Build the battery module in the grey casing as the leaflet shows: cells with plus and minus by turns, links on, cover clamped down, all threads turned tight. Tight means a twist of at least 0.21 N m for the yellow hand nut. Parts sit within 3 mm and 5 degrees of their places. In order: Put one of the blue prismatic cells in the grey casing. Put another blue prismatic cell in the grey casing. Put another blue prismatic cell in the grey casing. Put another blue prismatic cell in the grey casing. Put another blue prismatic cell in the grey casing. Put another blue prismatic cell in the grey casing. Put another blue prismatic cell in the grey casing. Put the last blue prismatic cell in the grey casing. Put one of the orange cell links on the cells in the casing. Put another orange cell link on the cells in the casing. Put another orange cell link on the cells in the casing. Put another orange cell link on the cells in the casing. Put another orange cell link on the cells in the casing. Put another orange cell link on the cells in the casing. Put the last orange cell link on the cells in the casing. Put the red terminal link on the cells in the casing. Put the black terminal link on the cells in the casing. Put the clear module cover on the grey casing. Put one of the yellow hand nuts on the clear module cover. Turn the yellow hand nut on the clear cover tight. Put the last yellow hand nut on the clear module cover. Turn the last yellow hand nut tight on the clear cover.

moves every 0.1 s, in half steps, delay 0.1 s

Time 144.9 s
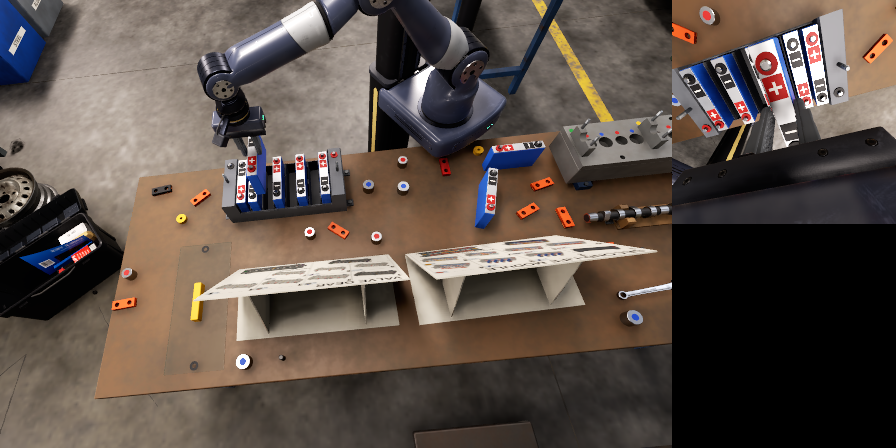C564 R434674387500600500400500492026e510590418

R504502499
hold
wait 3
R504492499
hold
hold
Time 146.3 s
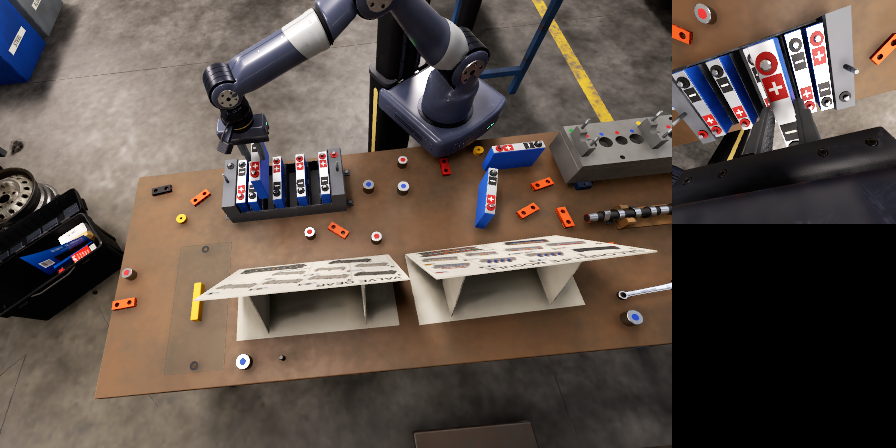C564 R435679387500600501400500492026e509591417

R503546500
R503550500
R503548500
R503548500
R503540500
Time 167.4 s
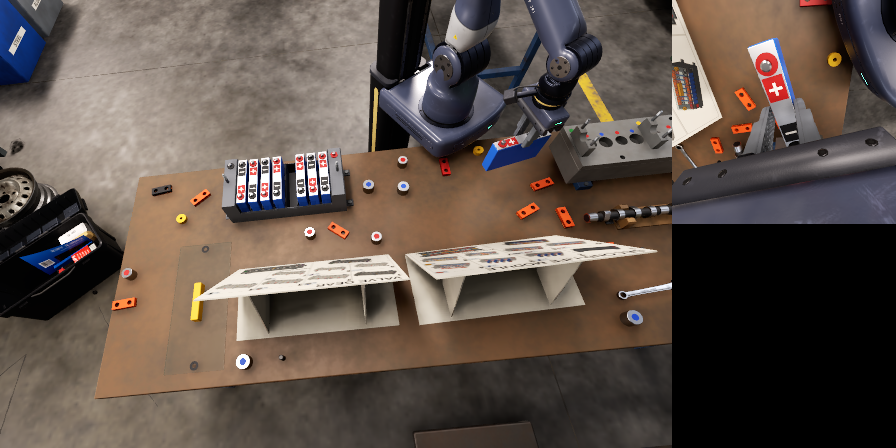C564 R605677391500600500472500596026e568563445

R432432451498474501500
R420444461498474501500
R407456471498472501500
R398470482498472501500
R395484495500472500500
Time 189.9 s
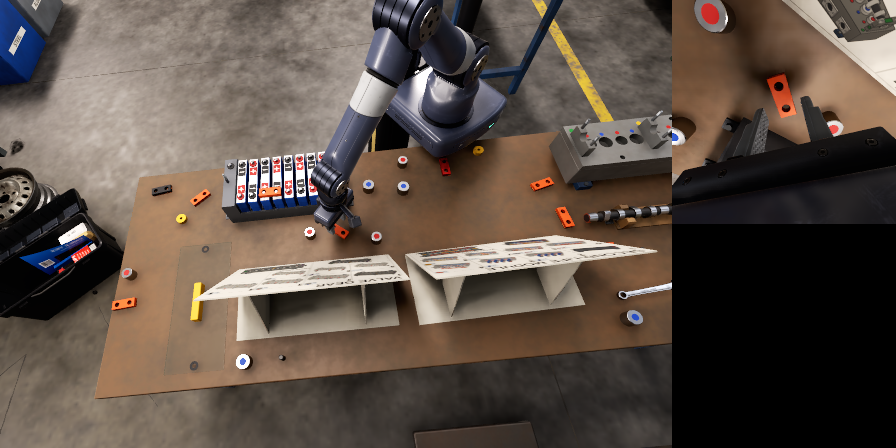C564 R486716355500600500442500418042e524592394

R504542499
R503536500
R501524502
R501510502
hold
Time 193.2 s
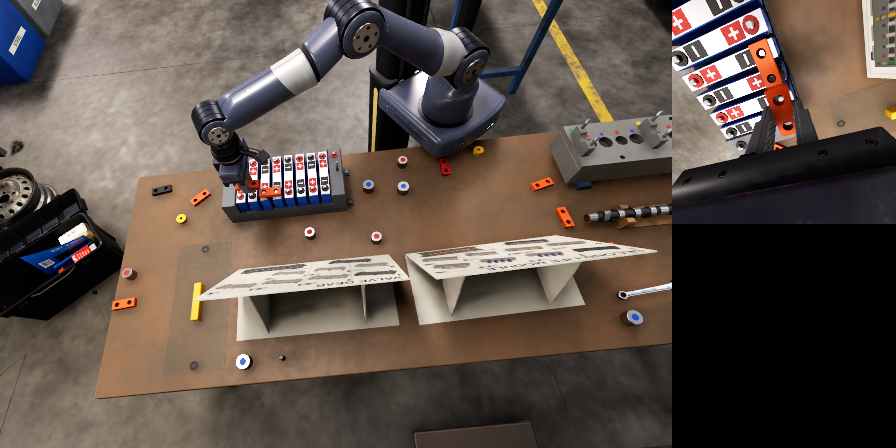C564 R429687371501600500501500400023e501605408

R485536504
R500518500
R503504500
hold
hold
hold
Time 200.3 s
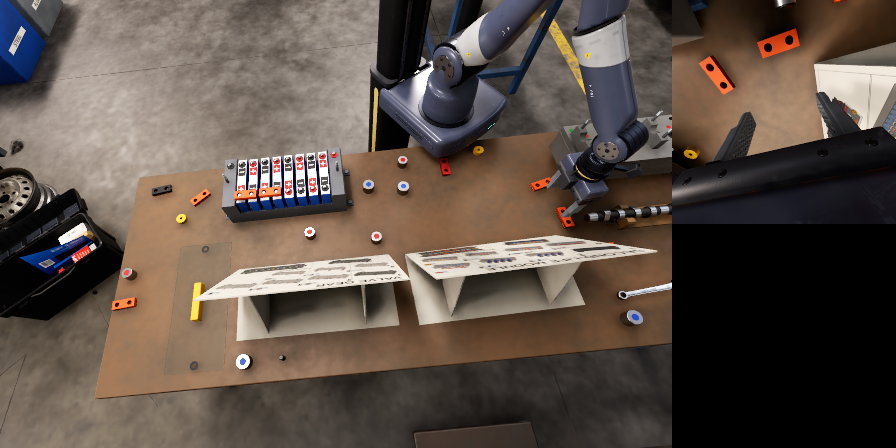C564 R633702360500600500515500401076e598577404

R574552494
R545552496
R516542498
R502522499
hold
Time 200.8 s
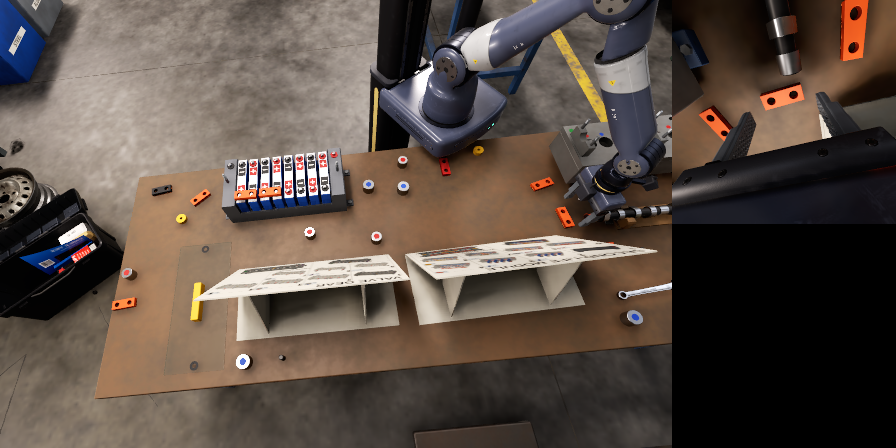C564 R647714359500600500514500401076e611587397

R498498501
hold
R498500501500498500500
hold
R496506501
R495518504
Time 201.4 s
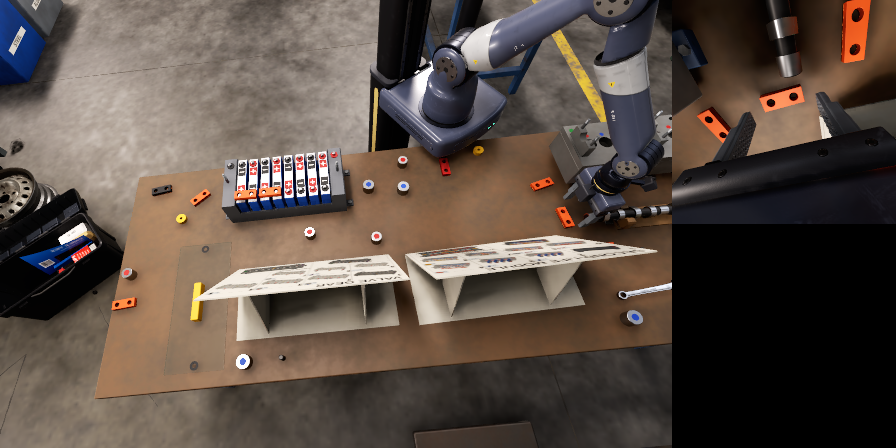C564 R647714359500600500515500401076e612588397

R495532504
R495542504
R495542504
R497532502
R498518501
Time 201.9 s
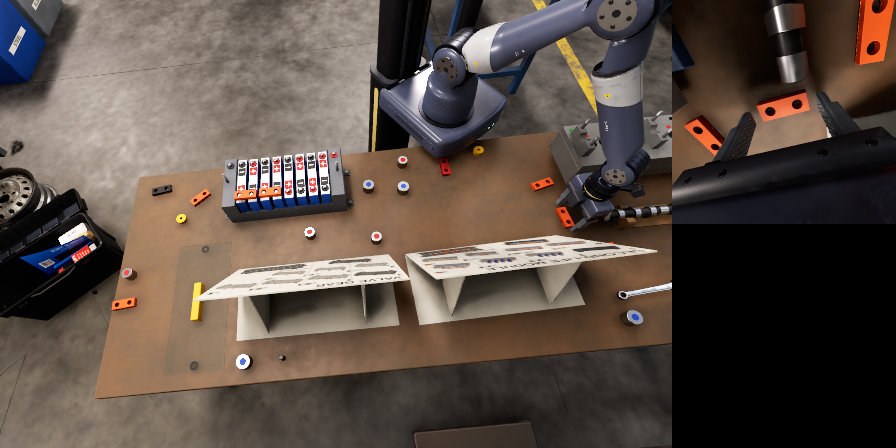C564 R646723359500600500515500401076e615593393

R500506500
hold
hold
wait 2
R496498501
R494498502
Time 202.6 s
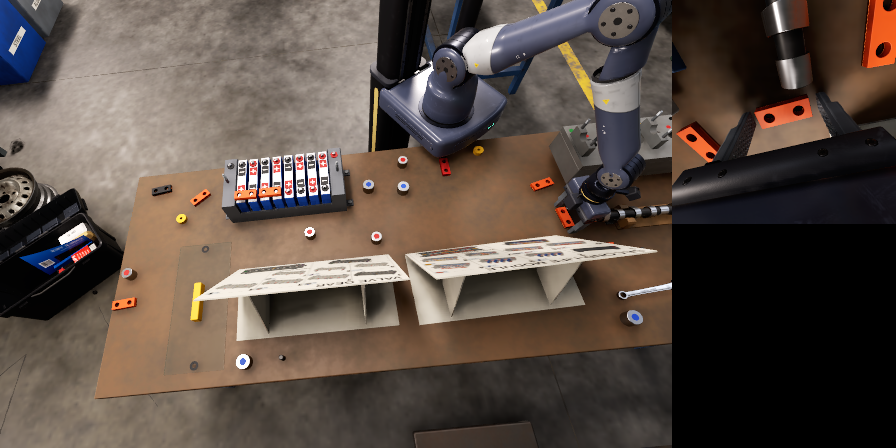C564 R646726359500600500515500401076e616594392

hold
hold
hold
R497500500500500500460
R497500500500500500460
R498498501500500500460
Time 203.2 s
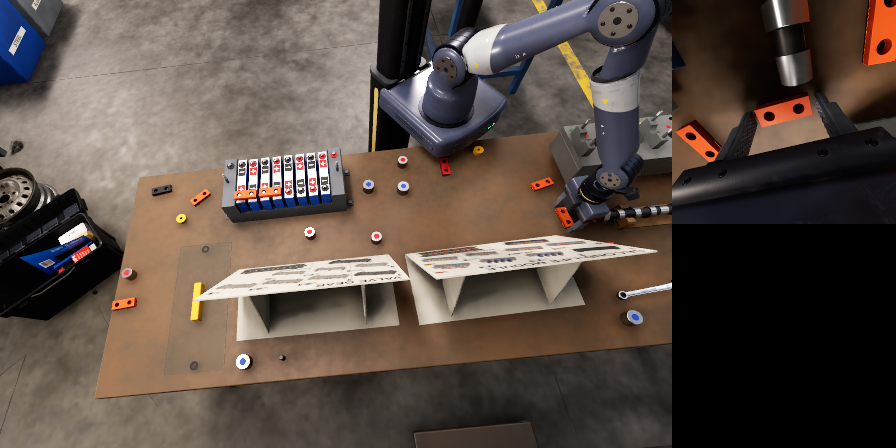C564 R646726360500600500515500401073e616594392

R498498501500500500460
R498498501500500500490
R498500501500500500490
R498498501500500500490
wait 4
R498482501
R498462501
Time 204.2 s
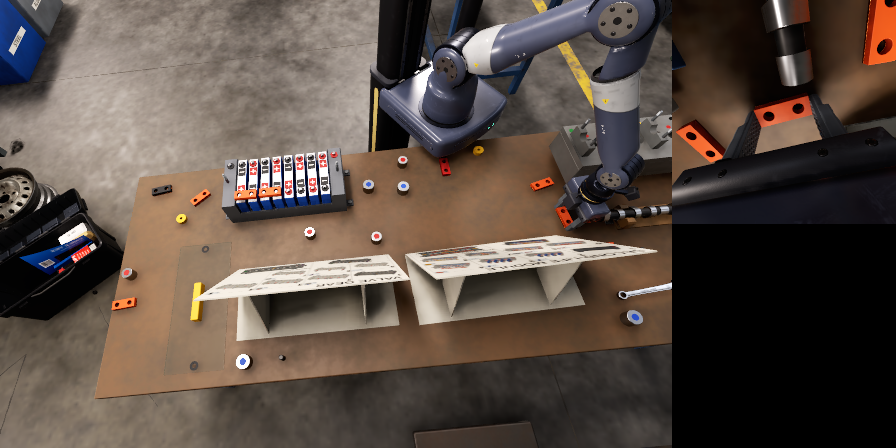C564 R646726360500600500515500401060e616594392

R494436502
R488416501500502500500
R472408504500506500500
R454408505500512500500
R430424508500518500500
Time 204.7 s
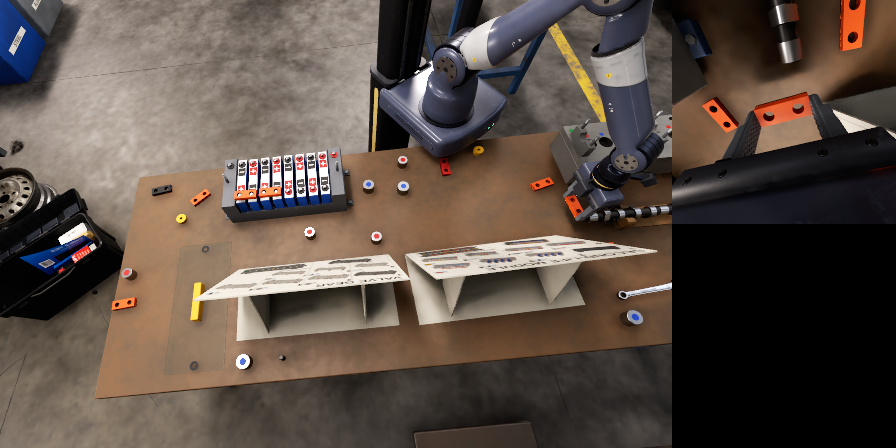C564 R643708360500600500513500401060e607583400

R412448510500524500500
R399470510500528500500
R393486509501530502500
R392494510501530502500
R392496510500528500500
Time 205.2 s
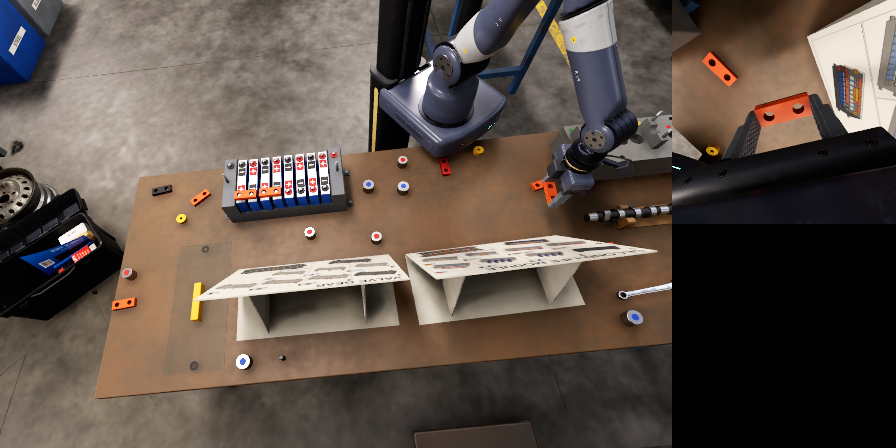C564 R619695362500600500490500400060e590572409

R392496510500528500500
R393496512500530503500
R392496510500530503500
R392496510501528502500
R393498509500528500500
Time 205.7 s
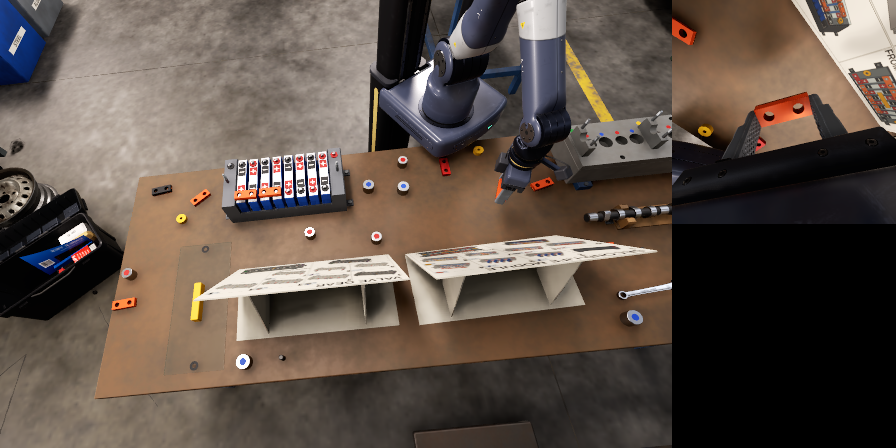C564 R590694365500600500463500407060e576568415

R395498511498530501500
R392496510500530503500
R389496510501530502500
R393496509501528502500
R393496509500528503500
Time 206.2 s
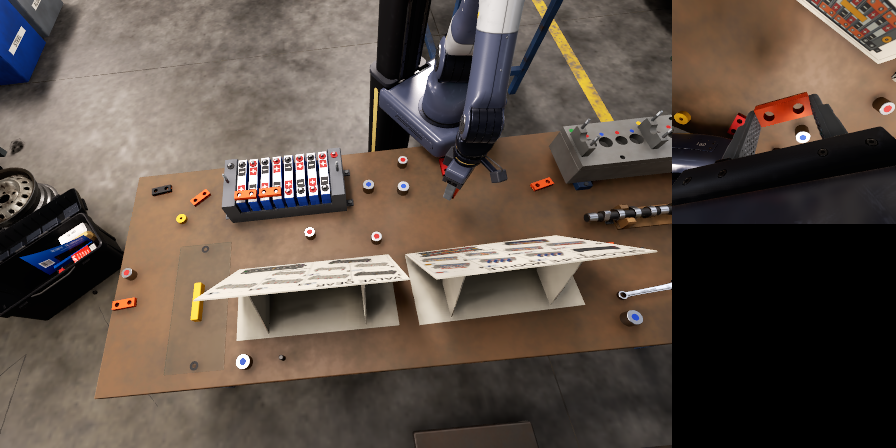C564 R563693368501600500440501420060e566567419

R390496509500530503500
R389496510501530502500
R389496510501530502500
R390496509500528503500
R390496509500528503500
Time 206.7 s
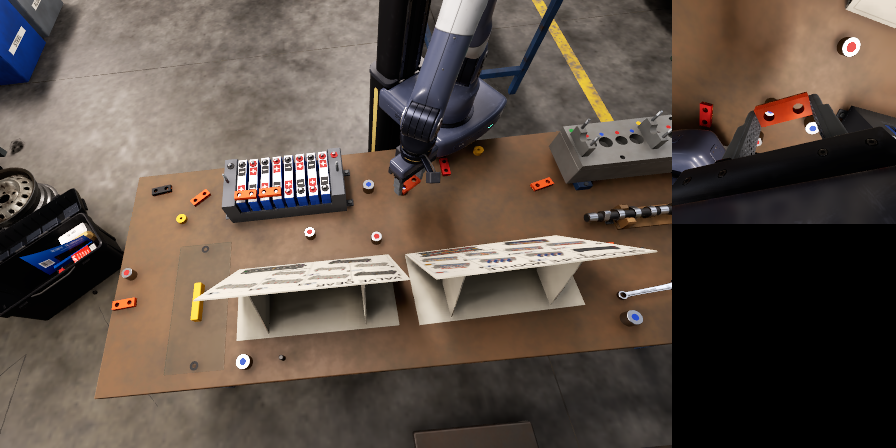C564 R534692371501600500420501439060e556568418

R390498509501530502500
R393498509501530502500
R393496509501528502500
R392496510500528500500
R393498509500530500500
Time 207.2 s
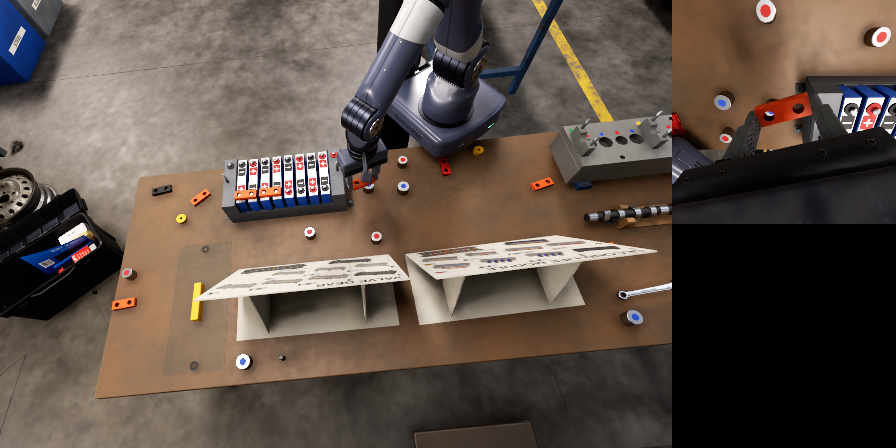C564 R501691374501600500406501466060e543572416

R399504510500528503500
R409510510500524503500
R436516506501518502500
R462522504500512500500
R484514499
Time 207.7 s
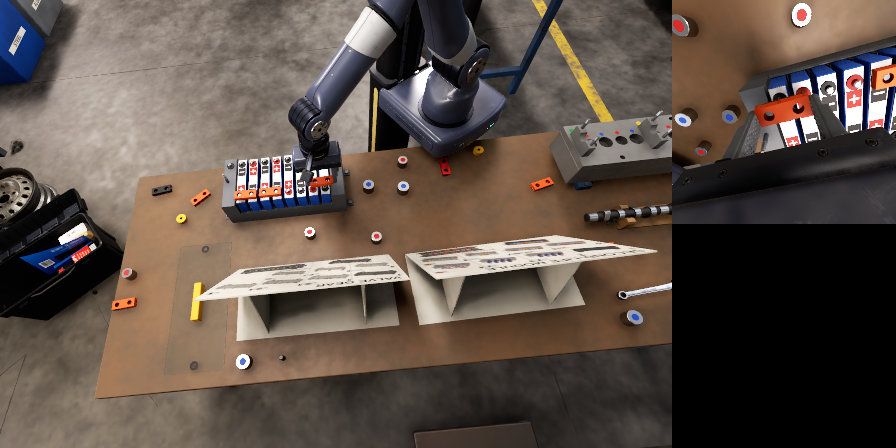C564 R476693376501600500401501490060e528579413

R497504500
hold
hold
hold
hold
R504498499
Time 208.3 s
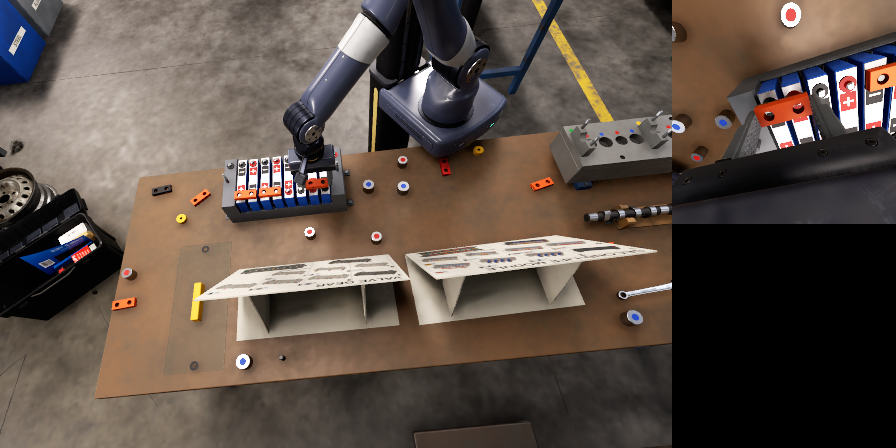C564 R474695376501600500400501492060e526580412

hold
R504500499
hold
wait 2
R501500502
R501504504501500502500
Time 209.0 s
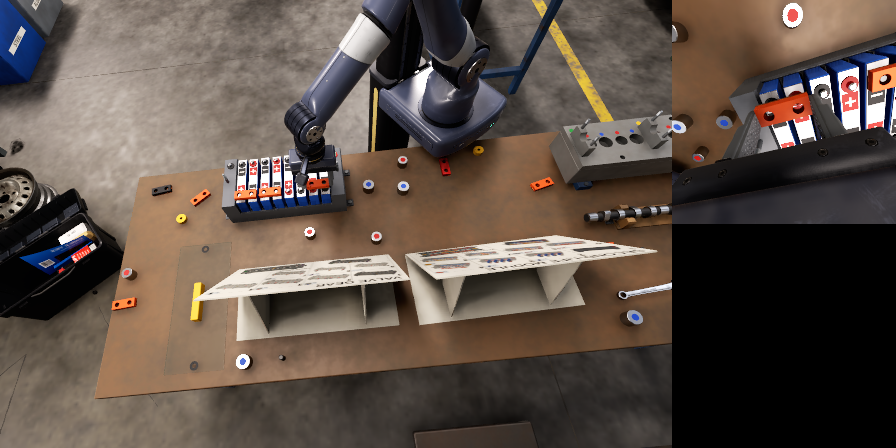C564 R474695376501600500400501492060e526580412

R501510504
R502510503
R501510502
R501510502
R503512500
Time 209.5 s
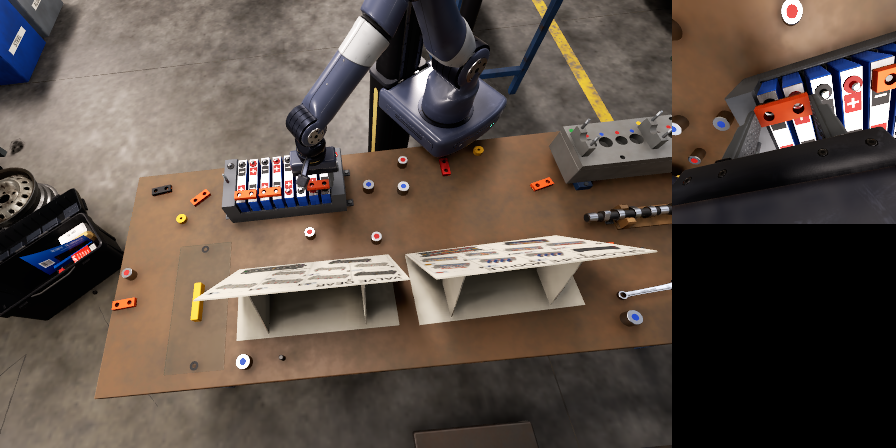C564 R474698377500600500400500492060e525581412

R503510500
R502508499
R500504500
hold
hold
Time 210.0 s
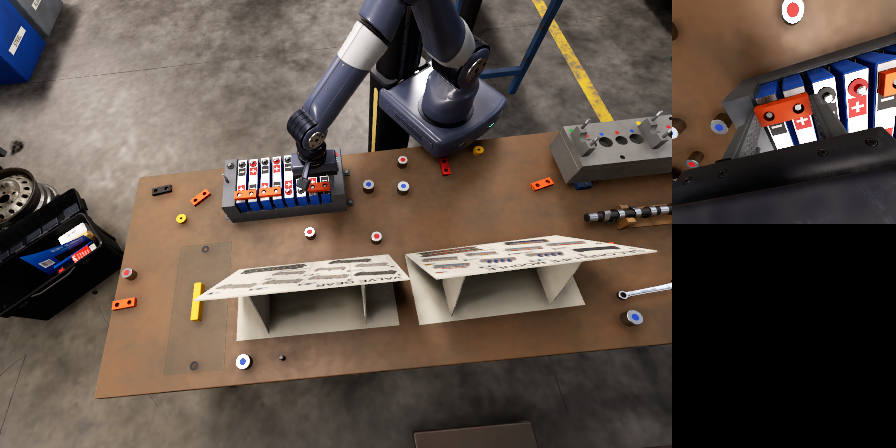C564 R474700377500600500400500492060e524582411

R502498499500500500510
R502498499500500500507
hold
R501500502
hold
hold
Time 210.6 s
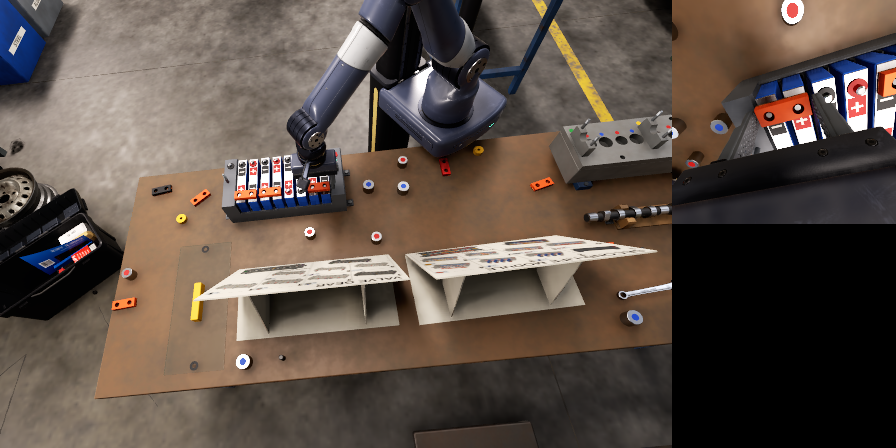C564 R474700377500600500400500492067e524582411

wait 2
R503482500
R509462498498502501500
R530444497498508501500
R555438493500514500500
R581452488500520500500
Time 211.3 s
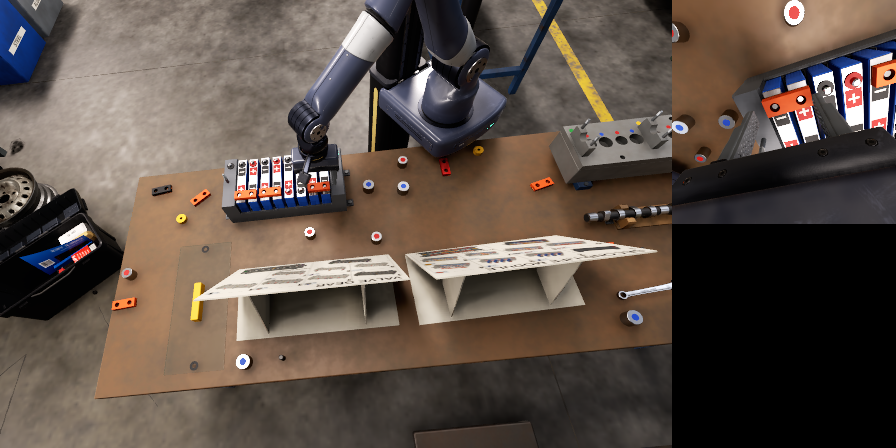C564 R477693376500600500400500495067e529578414

R597476486500524500500
R603492484500526500500
R606498484502528499500
R606502484500528497500
R606504484499528498500
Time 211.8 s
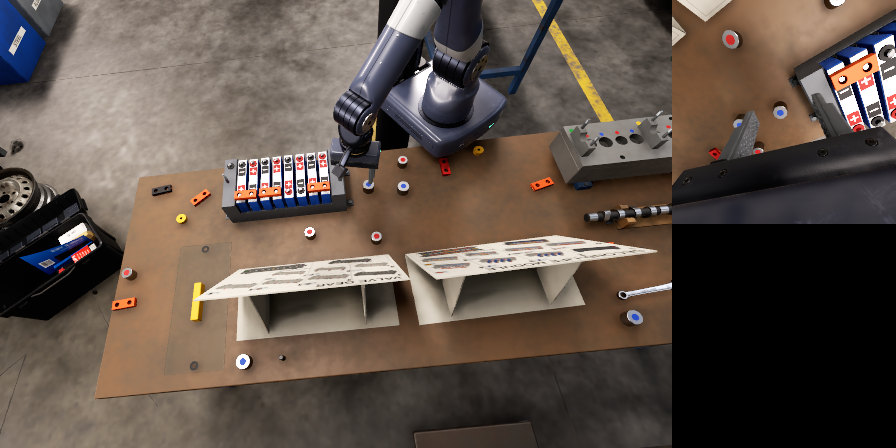C564 R502686372499600500402499517067e546570418

R603504484500526500500
R606504484500526500500
R605504482499528498500
R605504482499528498500
R603506484499526498500
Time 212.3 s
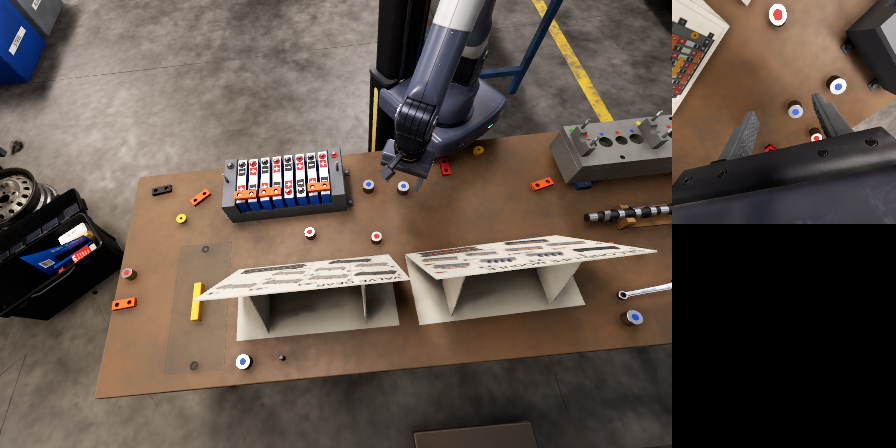C564 R532687368499600500410499543067e558567420

R603504484499526498500
R605504482499528498500
R605504482499528498500
R606504484500528497500
R608504483500528497500
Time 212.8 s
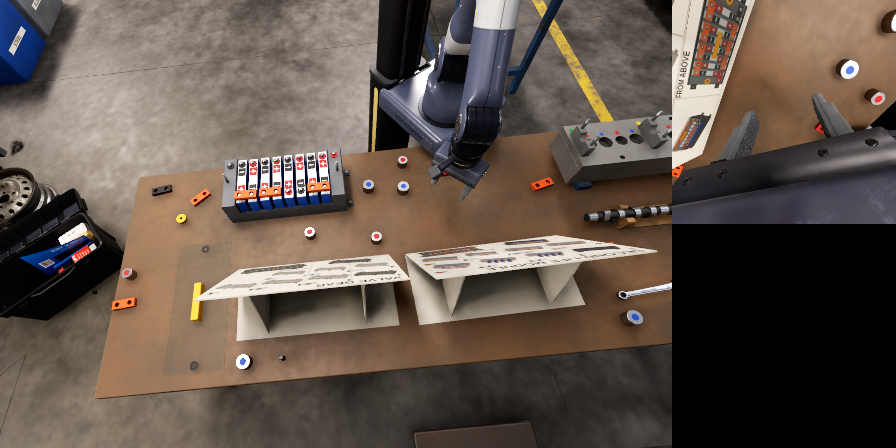C564 R561689363498600500424499565067e567566419

R607504481499526498500
R607504481499526498500
R605504482500528497500
R607504481500528497500
R604504481499526498500
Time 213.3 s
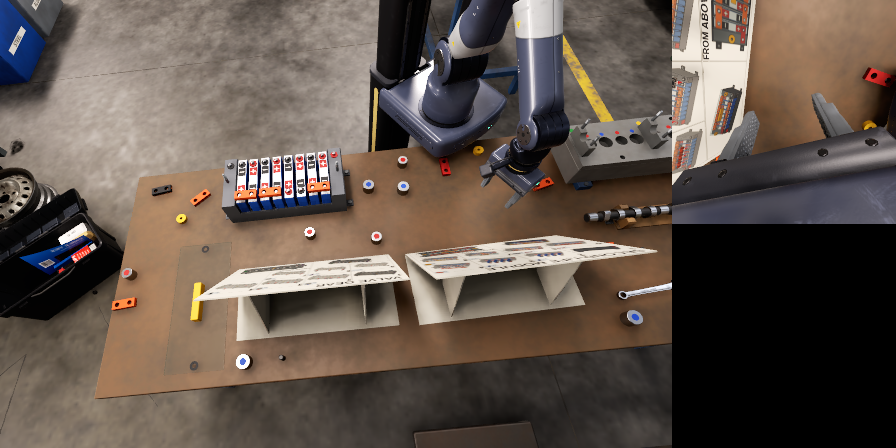C564 R590690359499600500443499582067e577568414

R605504482499528498500
R607504481499528498500
R604502481499526498500
R603502484500526497500
R605504482500528497500
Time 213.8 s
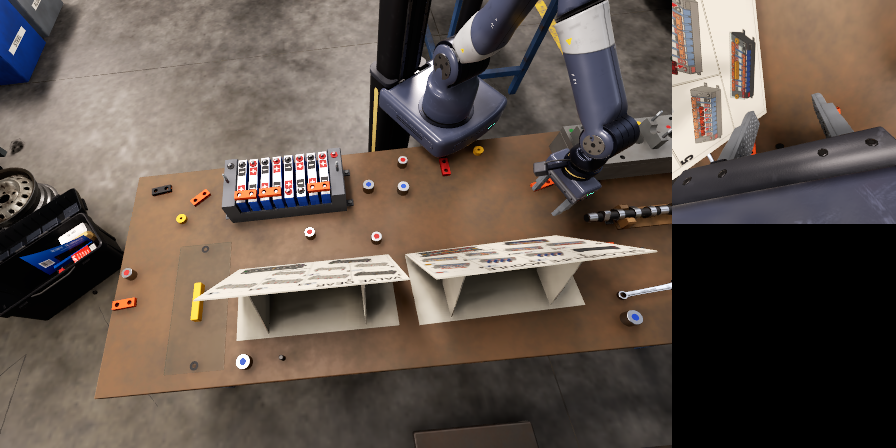C564 R619691354499600500466500594067e589573407

R604506481499528498500
R603508476499526498500
R599512472500522500500
R592520465500520500500
R579536452499514498500
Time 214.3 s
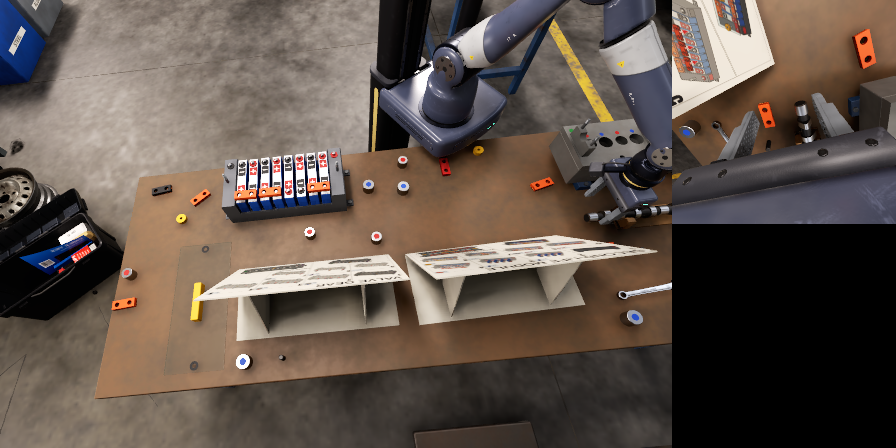C564 R645693349499600500488500599067e605582400

R563552444500508497500
R541568451
R523576465499500498500
R510566480
R500546493
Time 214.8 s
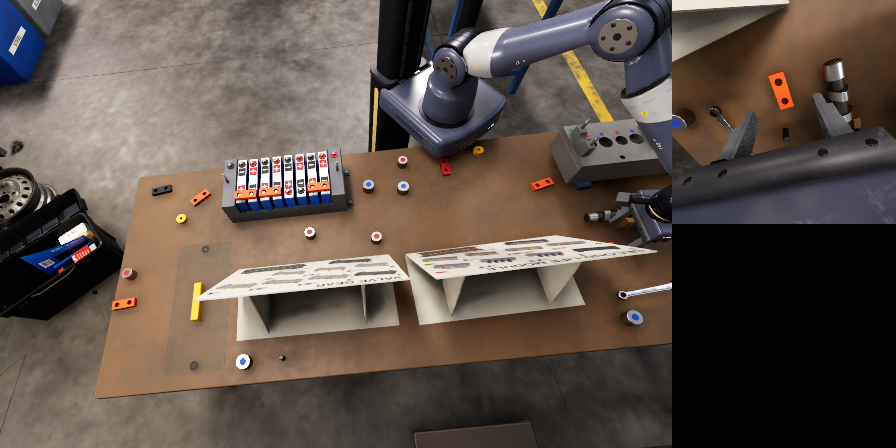C564 R663707337499600501498499600067e618600387

R497522500
R497506500
hold
hold
hold
hold
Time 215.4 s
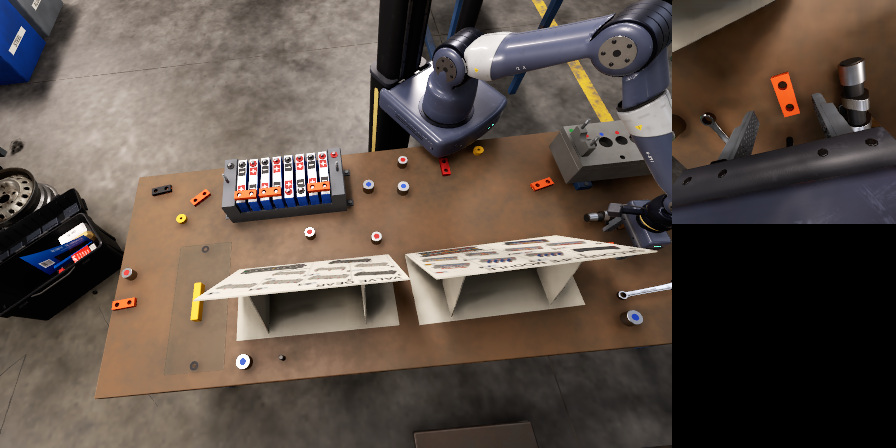C564 R664715335499600500497500600067e620604385

R497498502
R494498502
R494498502
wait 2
R498498501500500500475
hold
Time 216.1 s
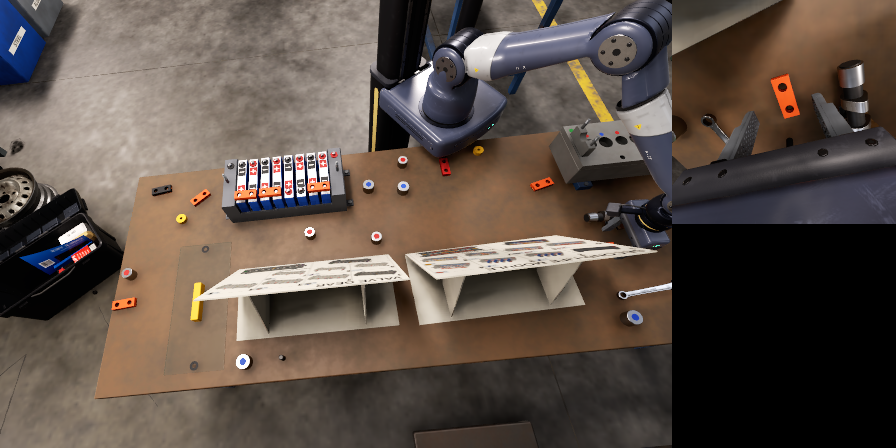C564 R663715335499600500497500600067e619604385

hold
hold
hold
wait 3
R500512503
R498524504
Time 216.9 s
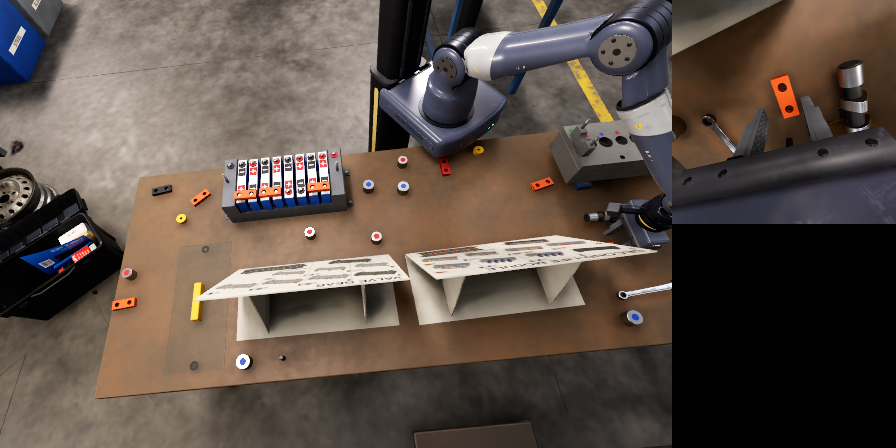C564 R663715335499600500497500600042e619604385

R498536504499498498500
R500540503
R500534503
R498522501
hold
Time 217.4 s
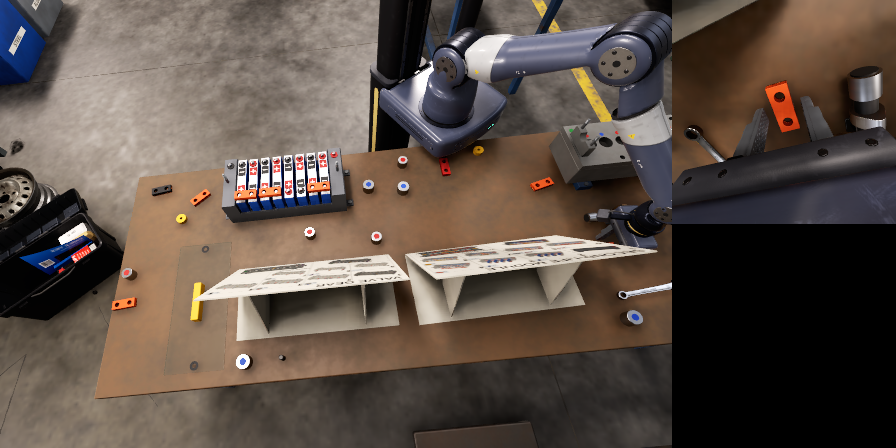C564 R664725336500600500497500600042e622609383

R498500501
R498498501
hold
R497498500502500499460
R497498500502500499460
R498498501500500500461
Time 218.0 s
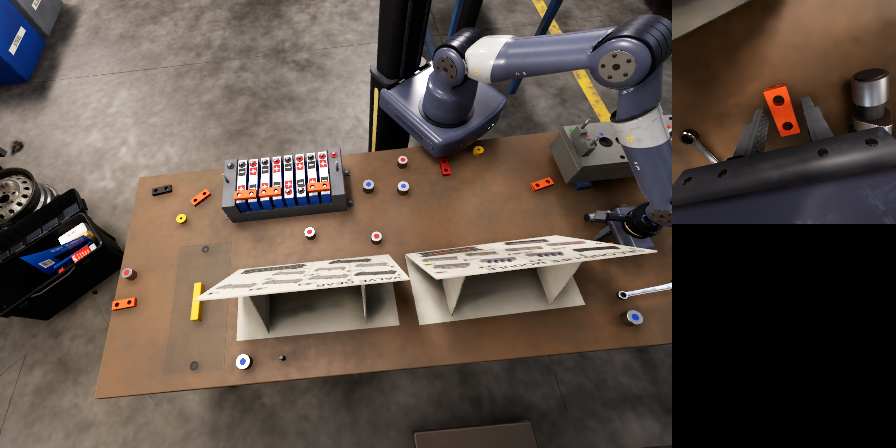C564 R664726336500600500497500600039e622609383

hold
hold
hold
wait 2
R497482500
R497462500
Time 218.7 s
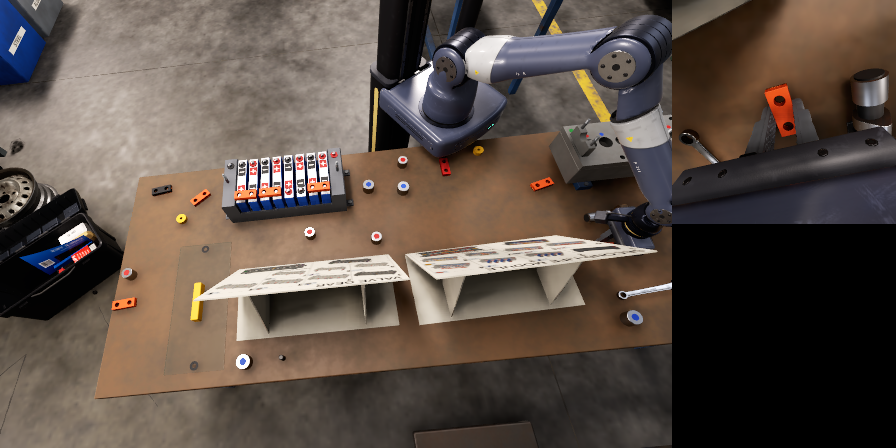C564 R664726336500600500496500600023e622609383

R498434501
R497414502
R490400503
R479396506
R457402510
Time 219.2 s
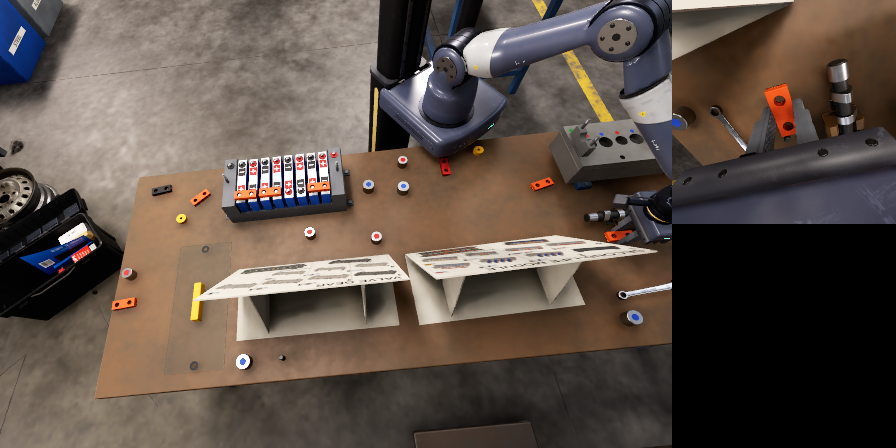C564 R663707336500600500496500600023e617599388

R434418513
R414442516
R402466520
R395484521
R395492521
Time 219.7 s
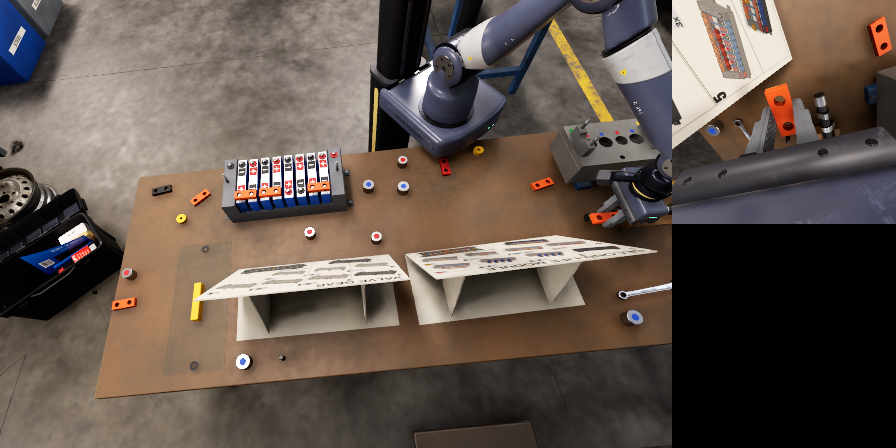C564 R641688340501600500497500600023e602582397

R393496522
R393496522501498502500
R393496522
R392496520
R392496520498500501500
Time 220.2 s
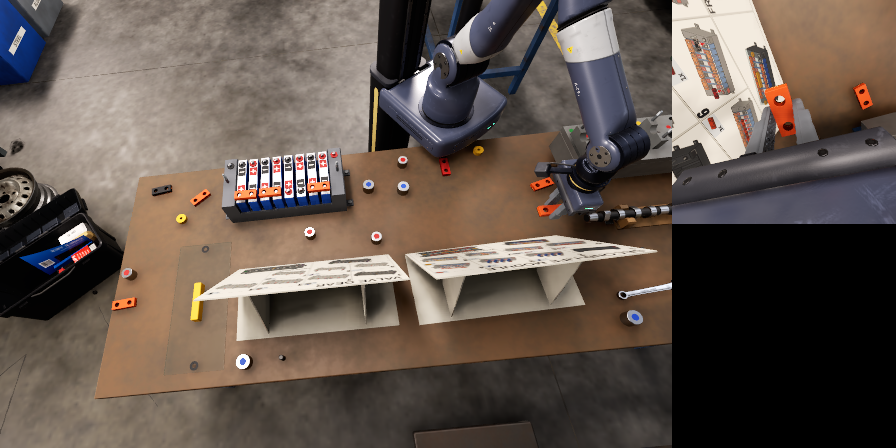C564 R615687345500600500496500600023e587574404

R393496522
R393496522
R395496521
R392496520501498502500
R395496521
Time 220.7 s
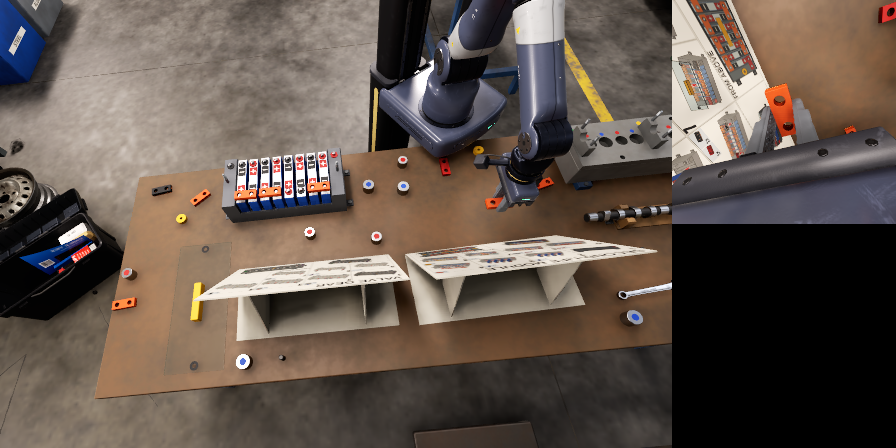C564 R585686351501600500496500600023e575569412

R393496522
R393496519
R392496520
R393496519
R392496520
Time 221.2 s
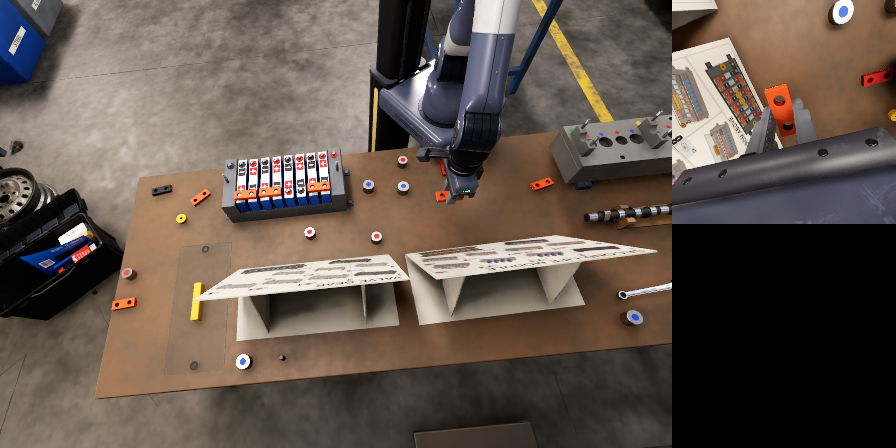C564 R553685357501600500495500600023e565567417

R393496519
R391496519500498503500
R391496519
R392496520
R393496519
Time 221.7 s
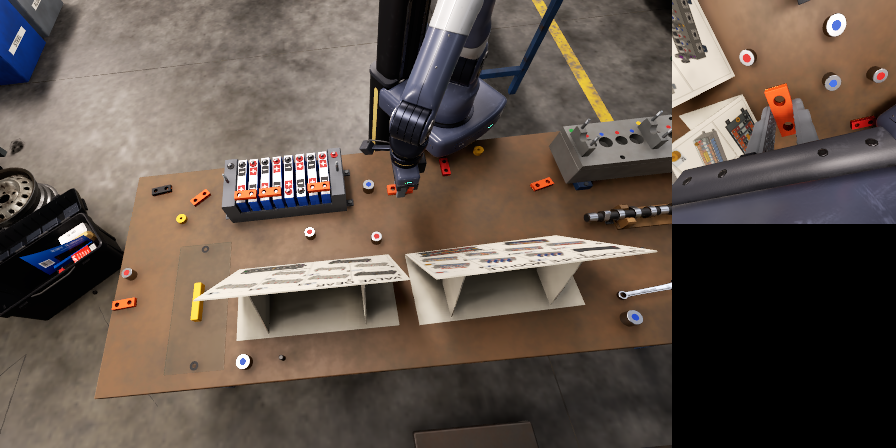C564 R527684362500600500494500600023e556568417

R392496517
R392496517
R393496519501498502500
R395496521
R395496518
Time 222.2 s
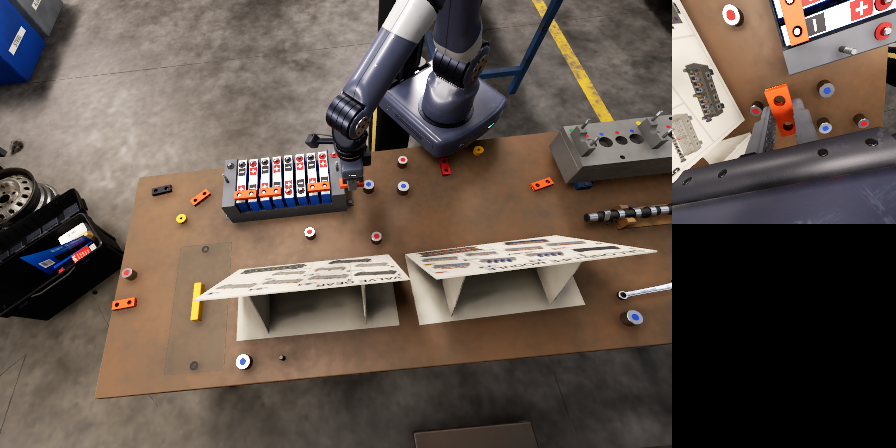C564 R494683368500600500493500600023e543572415

R396496519
R396502519
R396510519
R408528518
R425544515
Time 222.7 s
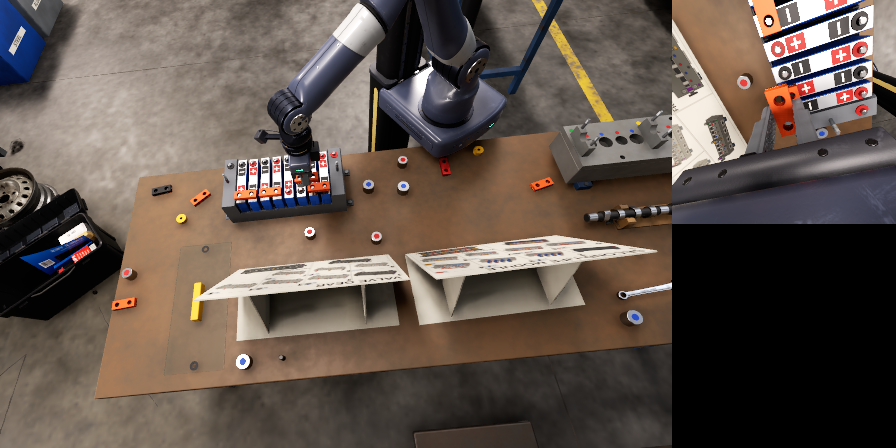C564 R465685374500600500493500600023e527579413

R456548509
R484540502
R498522501
R503506500
hold
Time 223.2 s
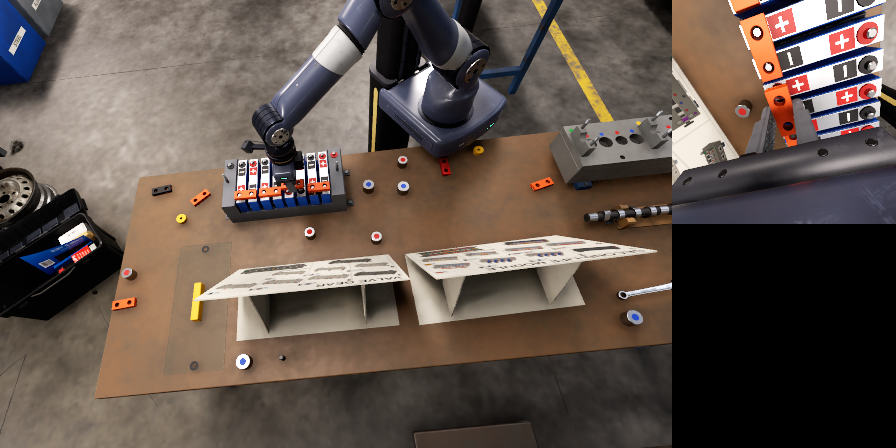C564 R457695375500600500493500600023e517587411

hold
hold
R503498500
R504498499
R506498498
R504498499
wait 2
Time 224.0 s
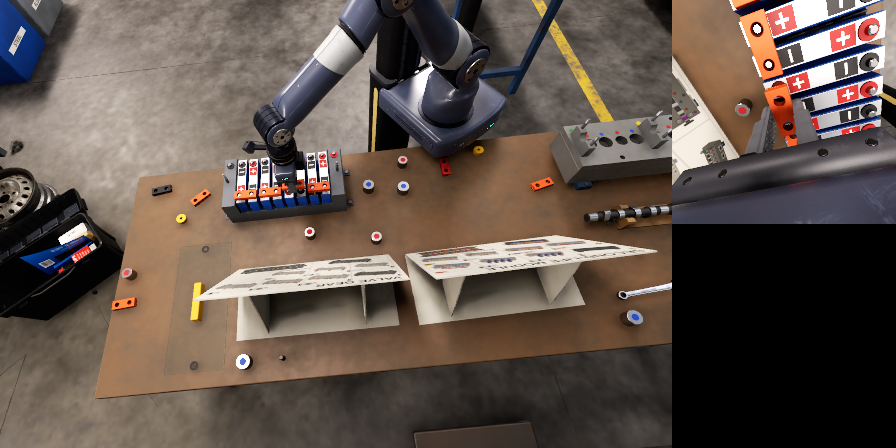C564 R457695375500600500493500600023e517587411

R501502502
R500506500
R500508500
R502508499
R502508499
R502510499
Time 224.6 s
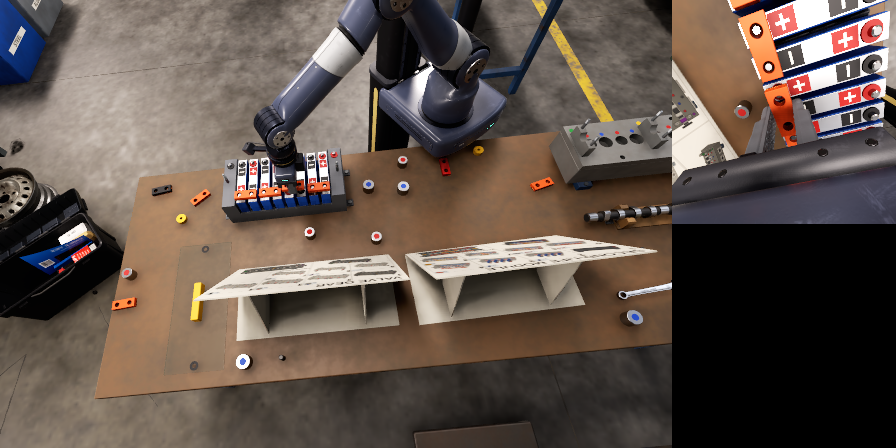C564 R457696375500600500493500600023e516588410

R501510502
R501508502
R501508502
R502508499
R503508500
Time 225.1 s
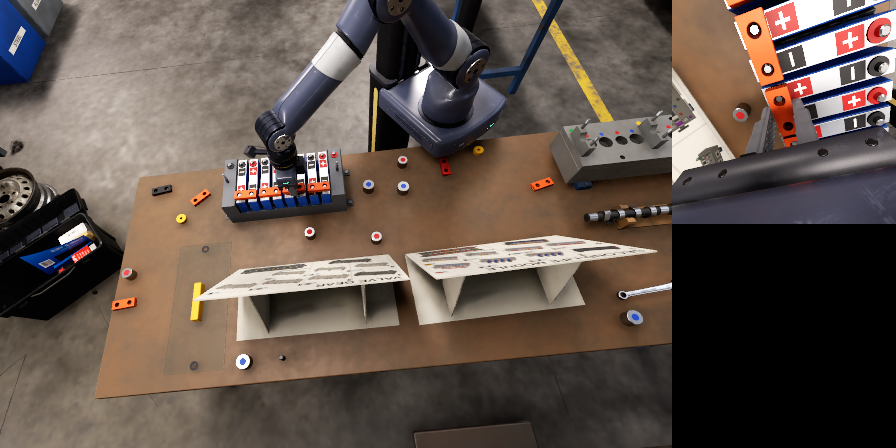C564 R457700375500600500493500600023e515589410

hold
hold
R503500500502500499519
hold
hold
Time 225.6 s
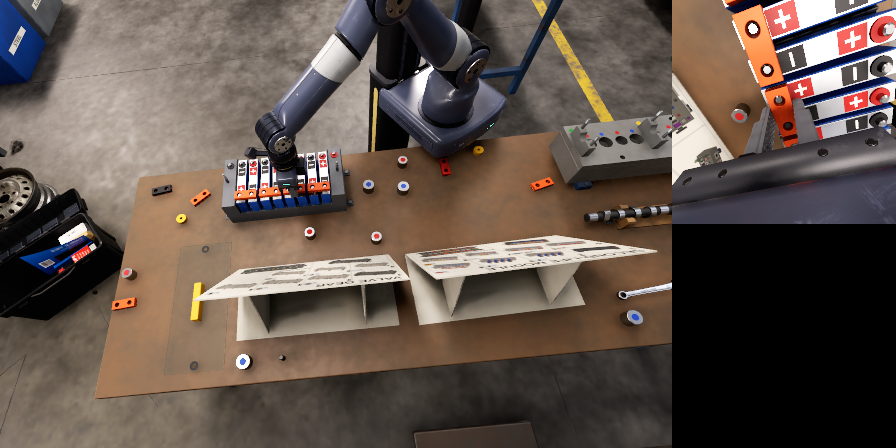C564 R457700375501600501493499600029e515590409

hold
hold
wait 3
R501482502
R504460502
R516436501500498500500
